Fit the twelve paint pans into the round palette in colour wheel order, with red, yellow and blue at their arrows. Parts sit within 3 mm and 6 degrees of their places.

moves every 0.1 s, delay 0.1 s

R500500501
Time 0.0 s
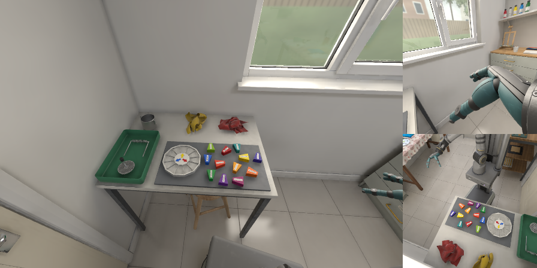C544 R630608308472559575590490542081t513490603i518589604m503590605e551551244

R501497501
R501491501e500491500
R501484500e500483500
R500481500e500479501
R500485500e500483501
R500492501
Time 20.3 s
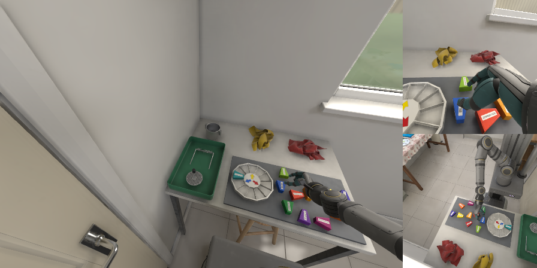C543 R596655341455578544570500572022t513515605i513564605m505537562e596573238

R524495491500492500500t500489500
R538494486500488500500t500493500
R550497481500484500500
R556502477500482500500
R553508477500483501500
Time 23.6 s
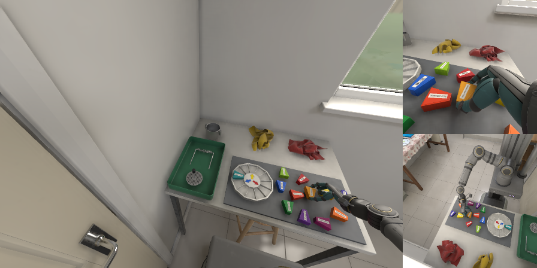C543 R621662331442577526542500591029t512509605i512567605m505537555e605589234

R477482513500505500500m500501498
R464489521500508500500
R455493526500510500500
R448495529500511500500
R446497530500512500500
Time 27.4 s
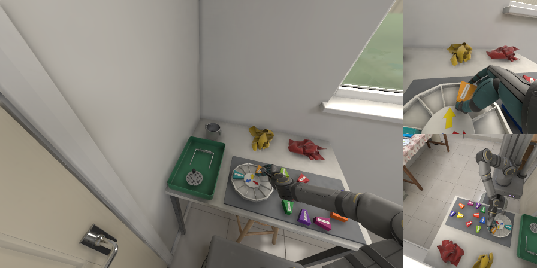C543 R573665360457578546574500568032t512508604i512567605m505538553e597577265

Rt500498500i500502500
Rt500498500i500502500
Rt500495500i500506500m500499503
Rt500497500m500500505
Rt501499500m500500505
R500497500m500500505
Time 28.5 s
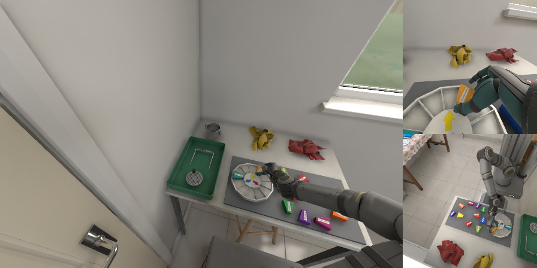C543 R574661359457578547574500567039t513504604i512575605m505537562e594572262

R547487484501505500500
R557489481501506500500
R561492479500507501500
R563495479500508501500
R562499479501508501500
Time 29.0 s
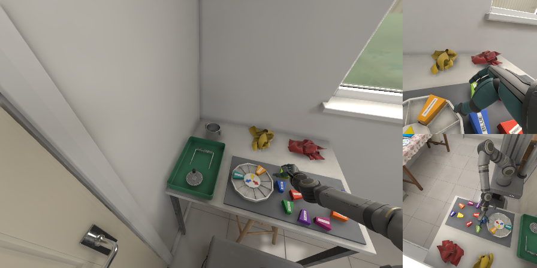C543 R596656352461577551580500561039t513504604i512575605m505537562e595571249

R561502479501507500500
R555504481501506500500
R547504484500506500500
R535503489
R522502493500503500500
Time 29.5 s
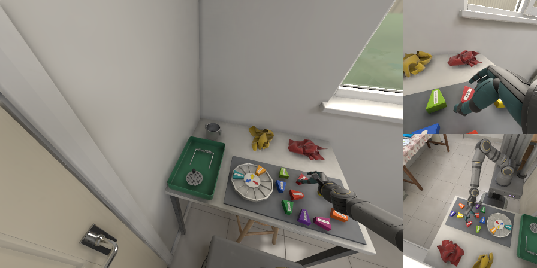C543 R620656344466576555585500552039t513504604i512575605m505537562e599576242

R512501496
hold
R502500500
hold
hold
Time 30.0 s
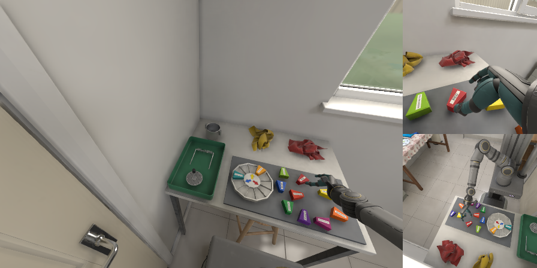C543 R625657342467576556586500551039t513504604i512575605m505537562e599577241

R496508509500501500500i501499500
R491516516t500502500i501498500
R490522518t500504500i501496500
R492522514t500501500i500498500e511518512
R496519508t500501500i500498500e510517506
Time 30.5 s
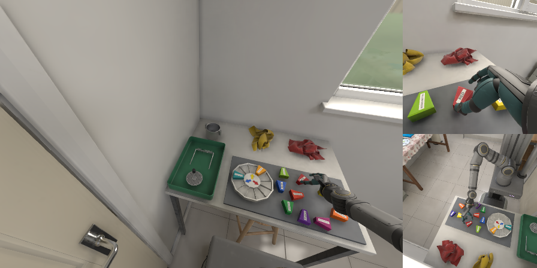C543 R622663347467576556587500550035t513506604i513572605m505537562e602581246

R498515504t500506500i500493500m500500499e507513503
R499510501t500504500i500495500m500500501e504508502
Rt500499500i500495500m500500501e502505500
R500502500t500503500
Rt500510499i500491499m500500498
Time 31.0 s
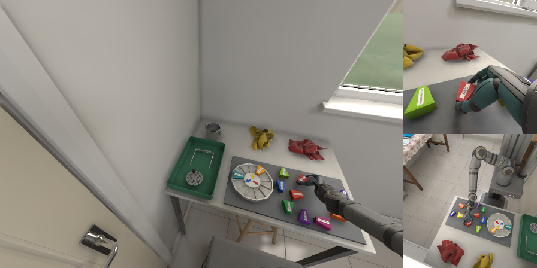C543 R621667348467576556587500550032t513507605i513568605m505537563e604585246

Rt500516498i501486498m500500497
Ri501485498
Rt500516498i501483497m500500497
R500499501
R500492501m500500497
R500484500
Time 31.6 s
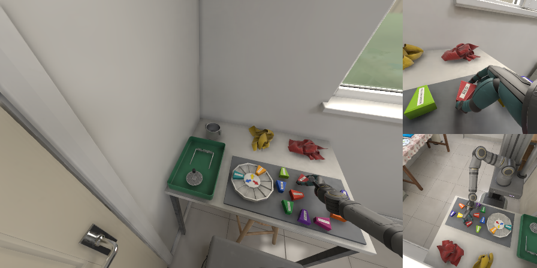C543 R621667348467576556587500550030t513510604i512567605m505537558e604584247

R499475500500501500500
R496471499500503500500t501516498m500500498
R489475498500508500500
R481482496500514500500
R469489494500522500500m500500498e478472513
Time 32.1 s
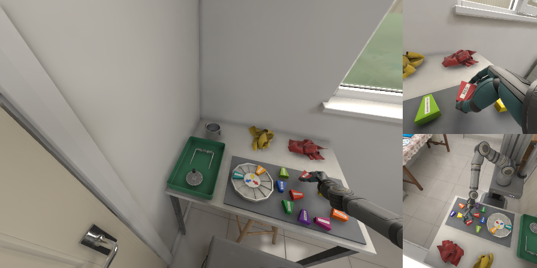C543 R619657348471576558589500545030t512510604i512567605m506537555e597573247

R460493491500528500500
R453496488500533500500
R451498487499535500500
R451499487499536500500
R451500488499536500500e489504546
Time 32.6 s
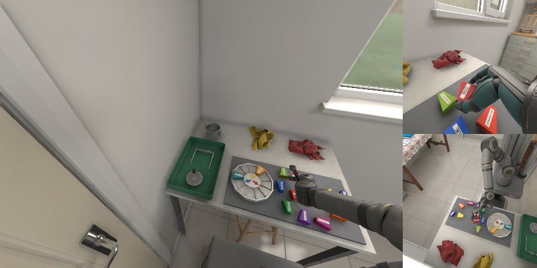C543 R602655344498575566600500502030t512510604i512567605m506537553e587564259

R450502489499536500500e493514551
R449505489499536500500e493522556
R450507490499535500500e489527558
R452508490499533500500e486530556
R458508492499529500500e484527548
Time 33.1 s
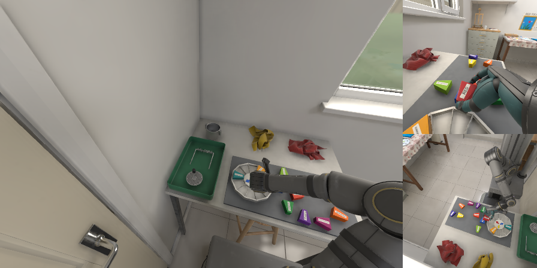C543 R582656339532576557587500451030t512510604i512567605m506537553e583572282

R466507494500524500500e480519537
R477505496500517500500e481510524
R487503497500510500500e485503513
R494501499500505500500
hold
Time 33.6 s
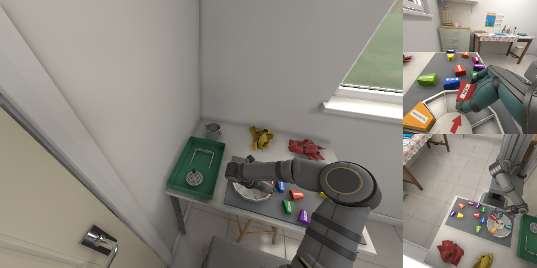C543 R571658336547576545570500428030t512510604i512567605m506537553e577577292

R499500500
hold
hold
hold
R501501500
R501503500500501500500
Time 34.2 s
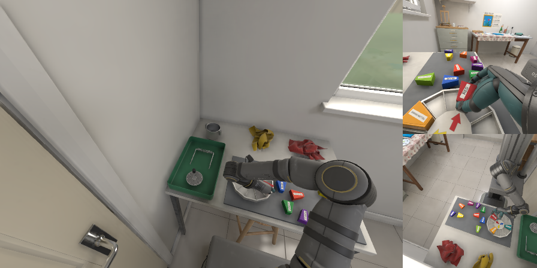C543 R571658336548576545569500427030t512510604i512567605m506537553e576577293

R501505500
R501506500
R501507500
R501507500
R501507500
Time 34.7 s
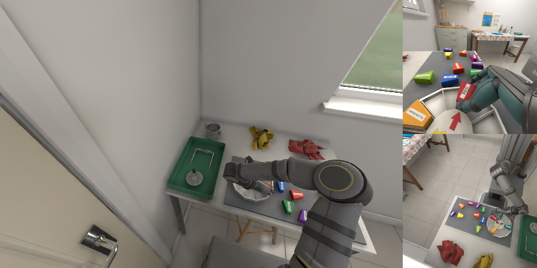C543 R571661336548576544568500427030t512510604i512567605m506537553e576579294

R500507500
R500507500
R500507500
R501506500
R501505500t500516498m500501499
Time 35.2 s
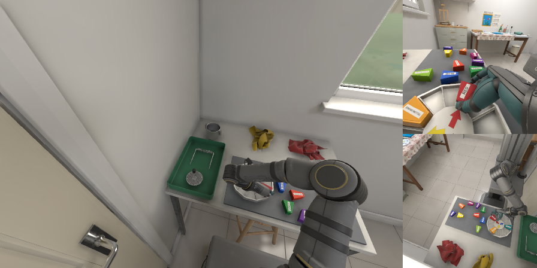C543 R571664336548576544568500427030t512510604i512567605m506537553e576581296

hold
hold
hold
R500501500t500512499i502488499
Rt500504500i501496500
Rt500499500i500501500
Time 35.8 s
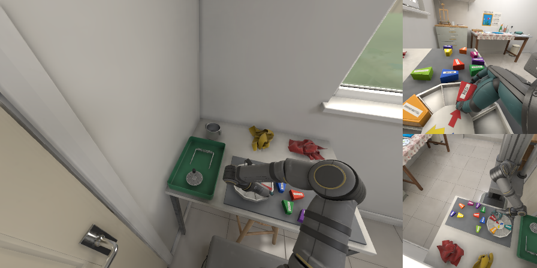C543 R571665336548576545568500427030t512510604i513567605m505538553e576581296

Rt500499500i499501500
Rt500498500i499501500
Rt500498500i500502500
Rt500495500i500506500m500499502
Rm500499505
Rt501498500
R501497500m500500505
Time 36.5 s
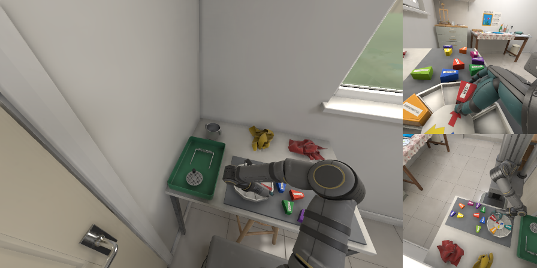C543 R571665336548576544568500427040t512504604i512575605m505537557e576581296

R501491500i501500500m500500505
R502486500499499501500
R504483499497498503500m500500503
R509483499494495506500
R516486498490492510500
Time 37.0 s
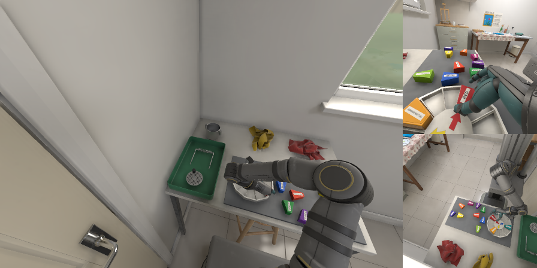C543 R572660335544579543570500428039t513504604i513575605m505537562e577577292

R522488498486489513500e520485470
R526490498482487515500e522488468
R527491498480486515500e521492469
R528492499480486515500
R527494499479485514500
